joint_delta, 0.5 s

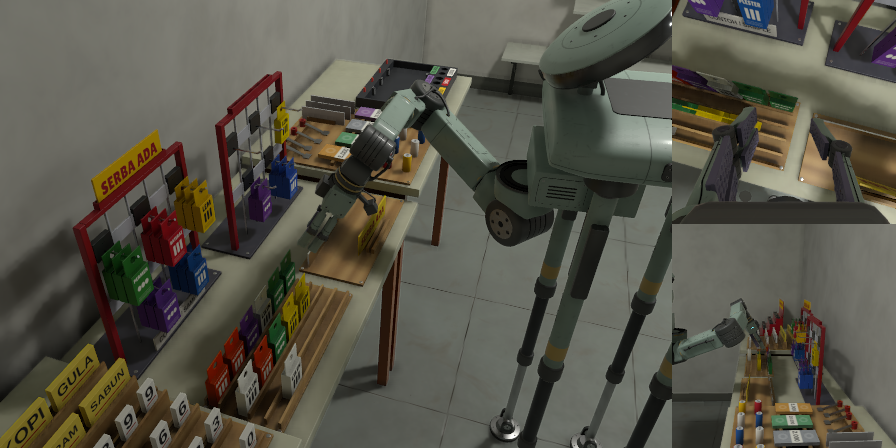R joints 46 110 -64 125 -88 91 -104, 658 150 940, 50 6 -87, 13 -99 1, 61. Torso joints 528. Base. Camera 368 1159 1729, 18 -79 -59, -97 -23 0

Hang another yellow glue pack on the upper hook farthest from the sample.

R374476442506440513591500 B500500500
